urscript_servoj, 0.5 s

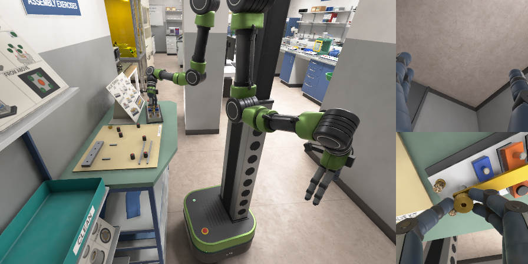R joints 47 2 90 38 -107 71, 374 -439 99, 0 0 -100, -36 -93 0, 21, tips 0 -19 145, 12 17 146, -12 21 146. L joints 100 0 110 -44 -108 -94, -59 576 210, -4 6 -100, -95 -33 2, 126, tips 0 75 145, 12 -74 147, -12 -74 147. Torso joints 834. Base. Camera 447 871 649, -26 -82 -51, -96 29 2
servoj([0.8190, 0.0265, 1.5686, 0.6571, -1.8740, 1.2336]) # right
rq_move(212) # right
set_thumb([0.000, -0.019, 0.145]) # right
set_index([0.012, 0.017, 0.146]) # right
set_middle([-0.012, 0.021, 0.146]) # right
servoj([1.7436, -0.0060, 1.9224, -0.7635, -1.8782, -1.6432]) # left
rq_move(0) # left
set_thumb([0.000, 0.075, 0.145]) # left
set_index([0.012, -0.074, 0.147]) # left
set_middle([-0.012, -0.074, 0.147]) # left
set_torso([0.834])
set_base([0.000, 0.000, 0.0000])

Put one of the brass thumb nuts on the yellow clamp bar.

servoj([0.8332, -0.0921, 1.7020, 0.6875, -1.4866, 1.7261]) # right
rq_move(250) # right
set_thumb([0.000, -0.010, 0.143]) # right
set_index([0.012, 0.009, 0.144]) # right
set_middle([-0.012, 0.014, 0.145]) # right
set_base([0.000, 0.000, -0.0003])
